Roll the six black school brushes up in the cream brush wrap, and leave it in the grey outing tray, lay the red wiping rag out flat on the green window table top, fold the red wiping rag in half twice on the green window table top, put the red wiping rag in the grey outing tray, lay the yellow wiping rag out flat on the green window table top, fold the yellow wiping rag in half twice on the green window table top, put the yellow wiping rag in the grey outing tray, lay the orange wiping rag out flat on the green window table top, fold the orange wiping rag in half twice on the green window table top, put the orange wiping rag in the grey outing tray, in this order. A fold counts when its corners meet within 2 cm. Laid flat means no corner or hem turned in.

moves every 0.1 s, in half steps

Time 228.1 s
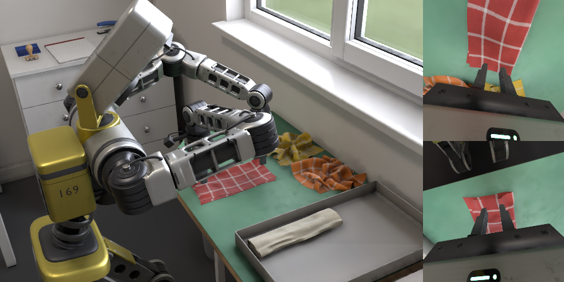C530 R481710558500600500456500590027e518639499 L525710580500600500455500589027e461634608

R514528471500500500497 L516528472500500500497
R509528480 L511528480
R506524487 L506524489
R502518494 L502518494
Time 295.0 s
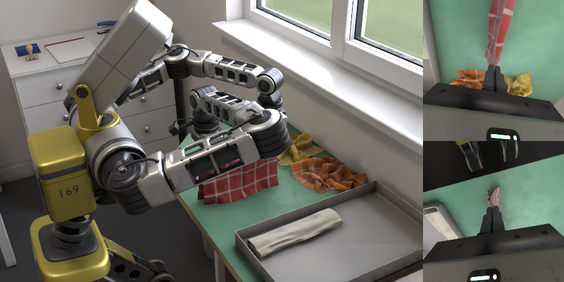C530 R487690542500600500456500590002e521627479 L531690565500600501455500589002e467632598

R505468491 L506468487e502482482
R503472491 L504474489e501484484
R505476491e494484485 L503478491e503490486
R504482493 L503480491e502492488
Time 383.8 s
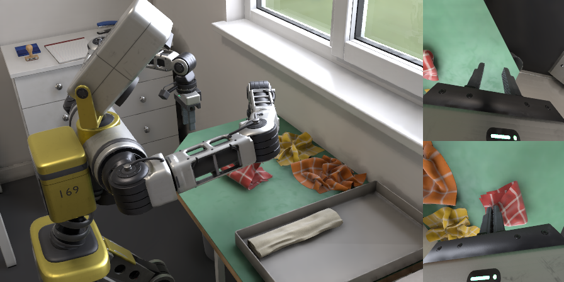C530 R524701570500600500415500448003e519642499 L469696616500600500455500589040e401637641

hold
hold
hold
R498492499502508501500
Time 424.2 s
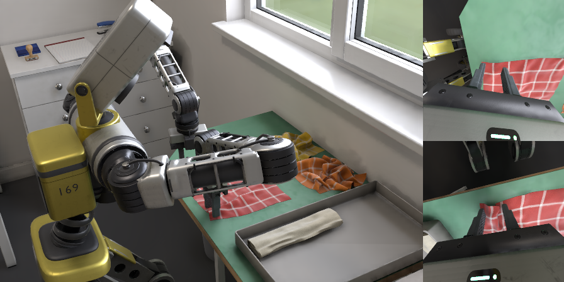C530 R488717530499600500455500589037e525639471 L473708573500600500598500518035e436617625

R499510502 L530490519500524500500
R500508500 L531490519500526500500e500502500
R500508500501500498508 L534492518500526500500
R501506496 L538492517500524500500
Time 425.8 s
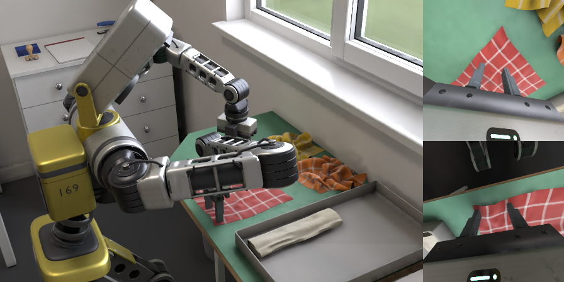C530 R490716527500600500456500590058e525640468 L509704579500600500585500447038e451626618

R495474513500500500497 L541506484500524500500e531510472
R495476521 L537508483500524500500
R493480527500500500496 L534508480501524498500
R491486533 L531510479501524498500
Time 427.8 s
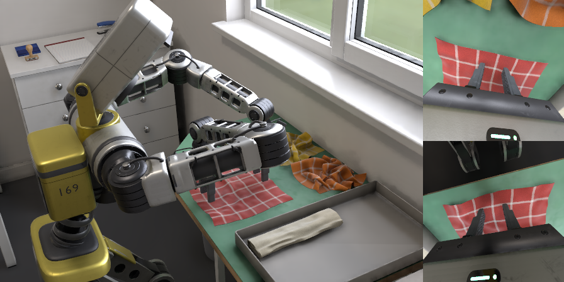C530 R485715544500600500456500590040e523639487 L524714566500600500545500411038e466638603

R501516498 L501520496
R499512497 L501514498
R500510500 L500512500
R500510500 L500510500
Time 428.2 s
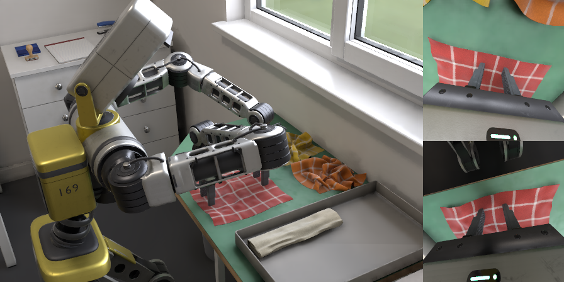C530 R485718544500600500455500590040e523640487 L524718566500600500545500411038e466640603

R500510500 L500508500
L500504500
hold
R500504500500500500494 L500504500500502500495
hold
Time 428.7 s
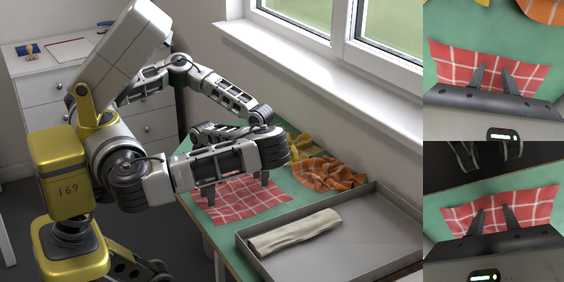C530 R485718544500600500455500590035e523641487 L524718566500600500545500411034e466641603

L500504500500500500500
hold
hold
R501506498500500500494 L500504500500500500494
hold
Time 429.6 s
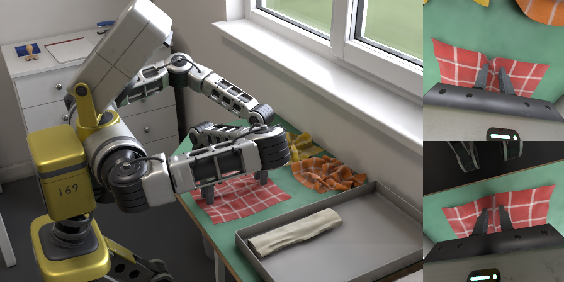C530 R485718544500600500455500590023e523641487 L524718566500600500545500411023e466641603

hold
R501506498500500500494 L500504500500500500494
hold
hold
hold
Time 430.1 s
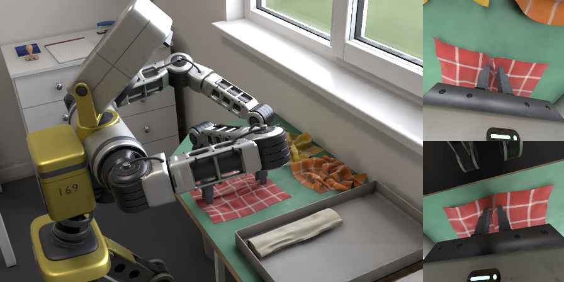C530 R485718544500600501455500589017e523641487 L524718566500600500545500411018e466641603

R500504500499500502494 L500504500500500500494
hold
hold
hold
R501506498500500500494 L500504500500500500494
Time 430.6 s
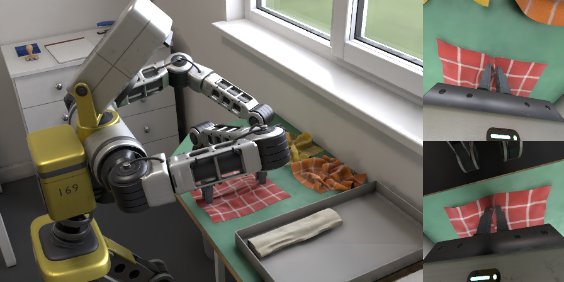C530 R485718544500600500455500589012e523641487 L524718566500600500545500411012e466641603

R501506498500500500494 L500504500500500500494
hold
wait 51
R501496498 L500494500
R501488498 L500486500
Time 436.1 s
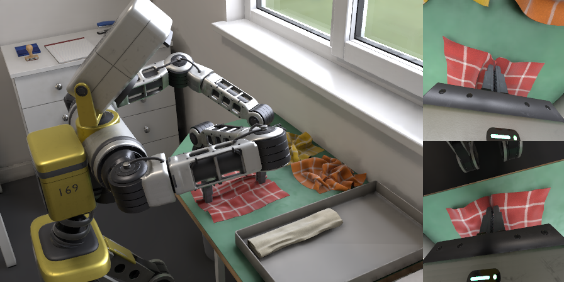C530 R485718544500600500455500589003e523641486 L524718566500600500545500411003e466641603

R500478500500500500495 L502476501e498484499
R500472500 L502472501e499478496
R501468498 L503468499
R501464496 L504464499
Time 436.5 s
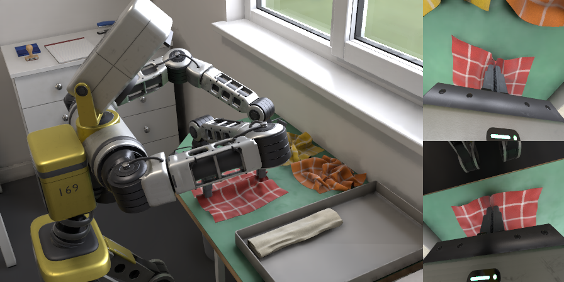C530 R485712544500600500455500589002e523638485 L525712566500600500545500411003e466637602

R503462497 L505460498
R503460497 L505458498
R501458496 L504458495
R501456496 L504456495
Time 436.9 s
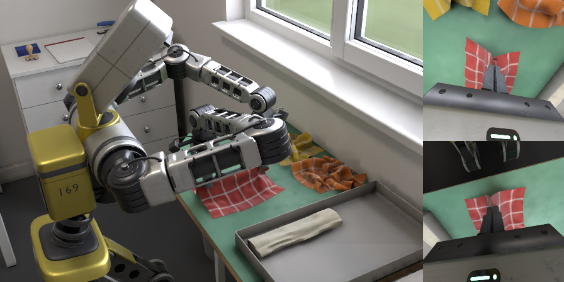C530 R485704543500600501455499589002e523634483 L526703565500600500545500411003e465633602

R504456495e492470491 L506456494
R504458495 L507456492
R504458493 L507458492
R504460493 L508460490e501480484
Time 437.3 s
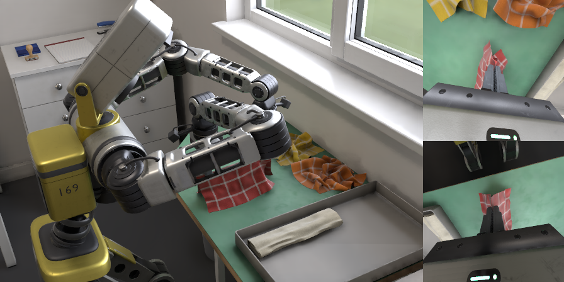C530 R486694542500600500455500589002e522628480 L527694564500600500545500411003e465629600

R504462493 L510464491e502480482
R504464493498500499500 L509464492
R504468493 L507468492
R504472493 L507472492
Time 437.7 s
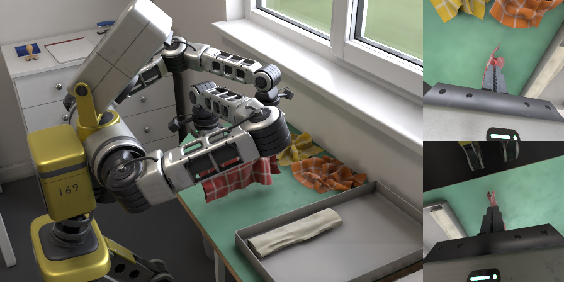C530 R487687540500600500455500589002e521625477 L529686562500600500545500411003e466626597

R504476495 L507476492
R501482496 L506482496
R501490496 L501490496
R501496498 L501496498
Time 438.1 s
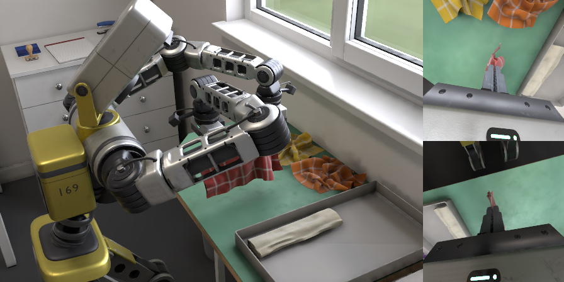C530 R488683539500600500455500589002e521623475 L529682560500600500545500411003e466625595

hold
hold
hold
hold
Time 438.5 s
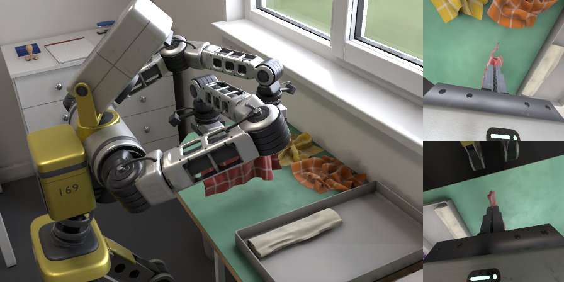C530 R488682539500600500455500589002e521623475 L529682560500600500545500411003e466625595

hold
hold
hold
hold
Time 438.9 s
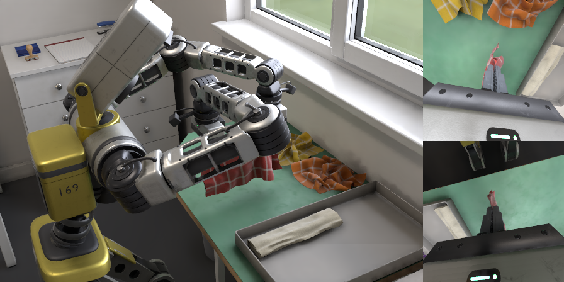C530 R488682539500600500455500589002e521623475 L529682560500600500545500411003e466625595

hold
hold
hold
hold
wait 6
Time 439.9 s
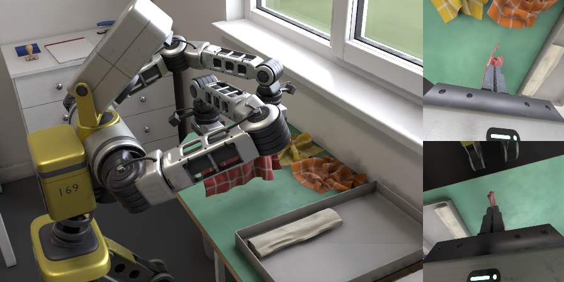C530 R488682539500600500455500589002e521623475 L529682560500600500545500411003e466625595

L496514499
L492528499
L488540498
L486546497e498510512
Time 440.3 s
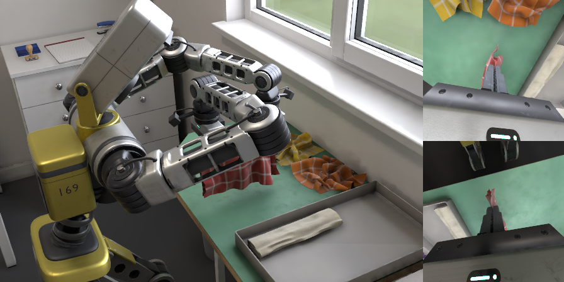C530 R488682539500600500455500589002e521623475 L528687560500600500545500411003e466627597

L484550497e498510512
L484550497e498514512
L486544497e501518511
L488532498500500500522e499510508
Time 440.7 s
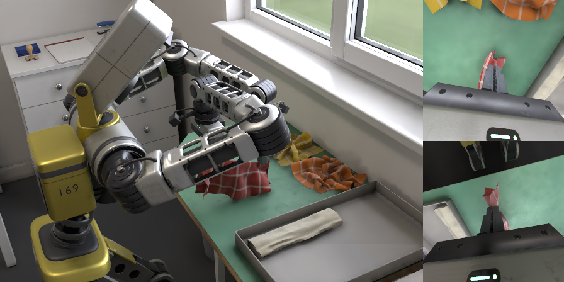C530 R488683539500600500455500589002e521623475 L525698559500600500545500411003e466630599

L494516500
L498506499
L500502500
L500500500
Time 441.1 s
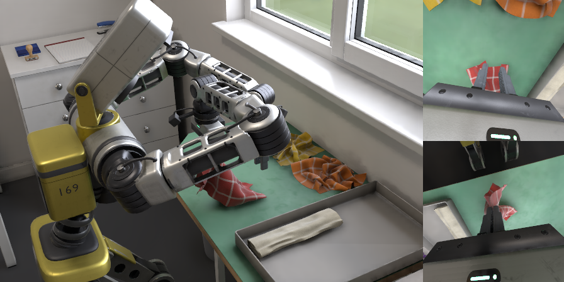C530 R488682539500600500455500589002e521623475 L524700559500600500545500411025e466630599

L499494502494492500500
L500488506487482500500
L499484510485476499500
L499484510484476499500
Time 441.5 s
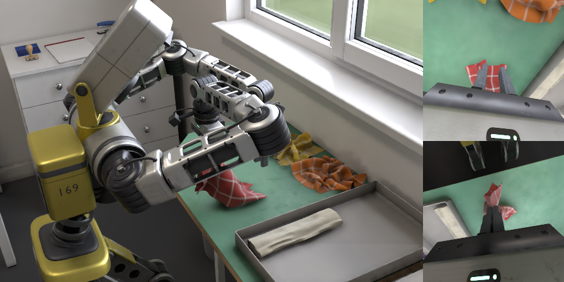C530 R488682539500600500455500589002e521623475 L524698560501600493555494416025e464630603

L497482509484478499500
L495484513485478499500
L494484517485476499500
L494482519484476499500e474494533
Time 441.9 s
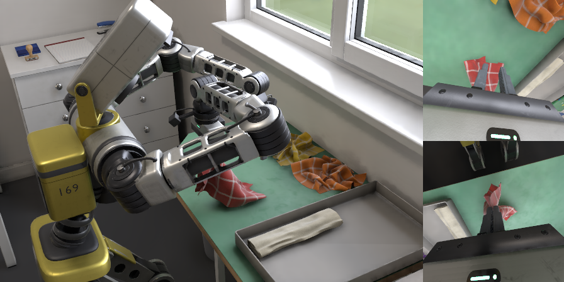C530 R488682539500600500455500589002e521623475 L523694563504598482568484428025e459630610

L493482521484478499500
L492484523485478499500
L490484524485476499500
L487484525485476499500
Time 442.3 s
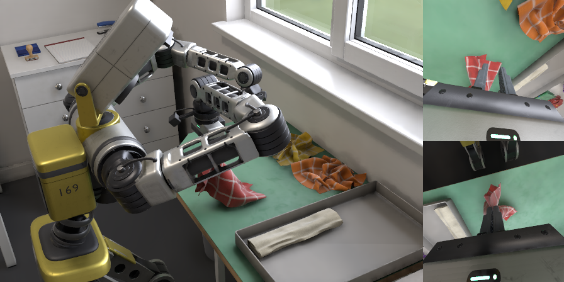C530 R488682539500600500455500589002e521623475 L521691568509596472579476443025e453630617

L487484527485478499500
L487484527485478499497
L486484529484476499500
L483484530484476499500e459502533
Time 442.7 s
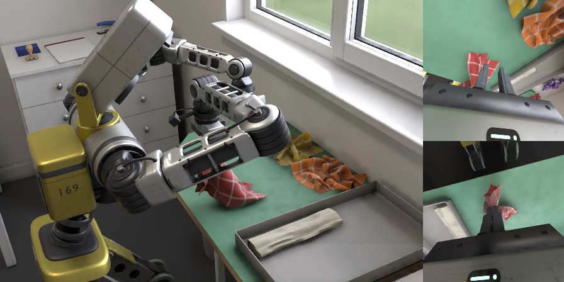C530 R488682539500600500455500589002e521623475 L518687574516592464587470461022e445631625

R502492501501506498500 L483486530485478501500e456498529
R504486501503510499500 L481486530485478499500
R508480503503512499500 L481486531485478499500
R508478501503512499500 L480486533485476499500
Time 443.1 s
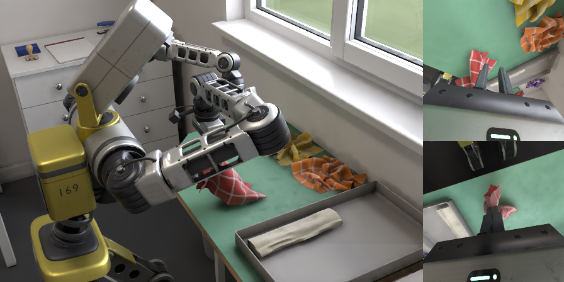C530 R489680540501600501460499592002e520622474 L514684580523587457592466480022e435631631

R510474501501514498500 L478486533485476499500
R512472502501512498500 L477486530484478499500
R513472505501512498500 L477486530484478499500
R513470505503512499500 L477486530485478501500
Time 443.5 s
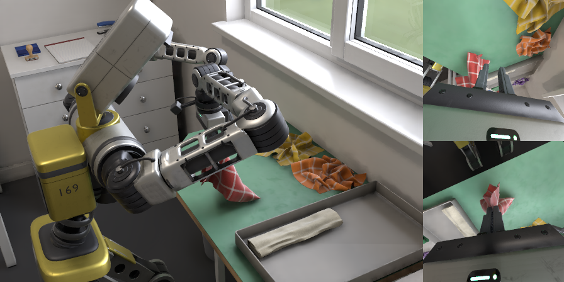C530 R491674540502600502469499595002e519619473 L509681587532582452593464500022e424634637

R515468505503512499500 L477484530485478499500e446500515
R517466506503514499500 L475484530485476499500e442500514
R521466507501514498500 L472484526485476499500
R523466508501512498500 L471482522485478499500
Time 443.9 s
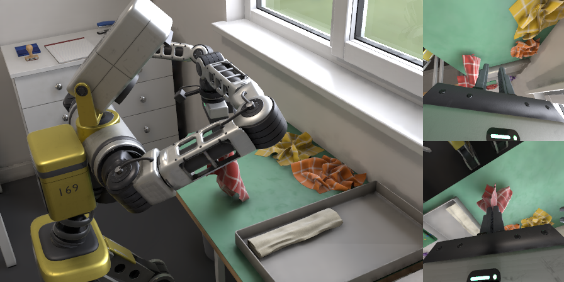C530 R495667541503600503479498598002e518616472 L504678593541576450591464520022e412635640

R524466510501512498500 L471480518484478499500
R527466509503512499500 L471478509484478499500
R526466511503512499500 L473476497485476499500
R530466512501512498500 L480476485485476499497
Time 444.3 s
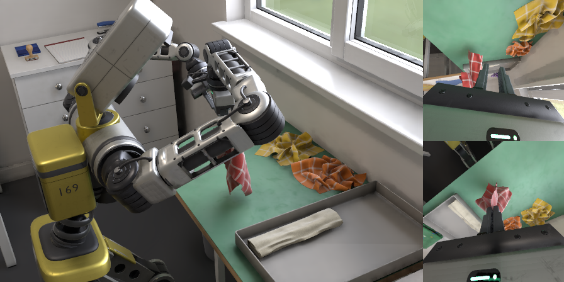C530 R500660543504600504487497599002e517614472 L498673595550570449586467539022e401637641

R531468515501512496500 L487478477485478499500
R533470515503512497500e490484505 L493482470484478499500
R533472514503512499500 L498486468484478499500
R533472515501514498500 L501488466485478499500
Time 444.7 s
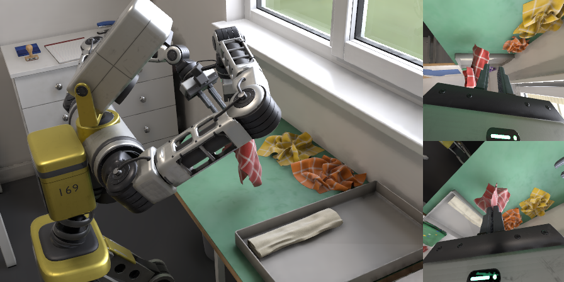C530 R507653547506600505496495600002e515611474 L496669589559564451577471557019e396637641

R535476516501514498500 L504490470485476499500
R535476516503512497500 L504492470485476499500
R535478516503512497500 L506492470485478499500e503482497
R532480517503512499500 L506492470483478501500
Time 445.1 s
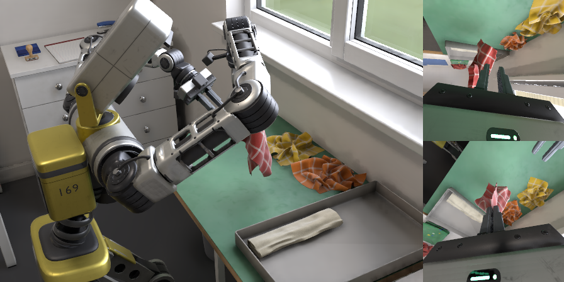C530 R514648550508600505506494600002e514610477 L497667583568558455566478572019e396635640

R532484517501512498500 L507494473484476499500
R532486517501512498500 L506496475484476499500
R531486515503514497500 L508494475485476499500
R529486514503514497500 L508496477485476501500
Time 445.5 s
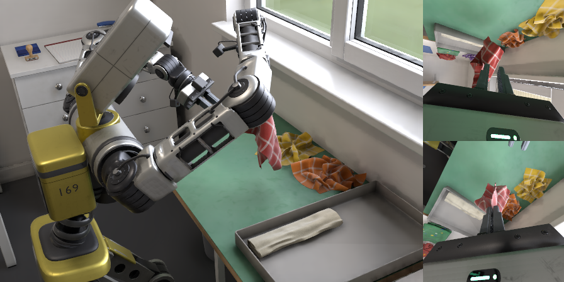C530 R521645554509599506515493599002e513609481 L499666577575553461553486584019e398631640

R527488513503512499500 L507496479484476499500
R525490515501512498500 L506498483484476499500
R523492512501512498500 L507496486484478499500
R520492511503512499500 L507496486485478499500
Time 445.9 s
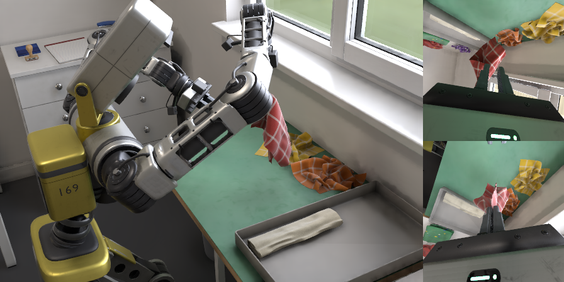C530 R526642557511599506523492597002e512609485 L500665573582548469538496593019e403632640

R518494510503512499500 L503498491490486499500
R516496508501512496500
R509496505501508498500
R504498501
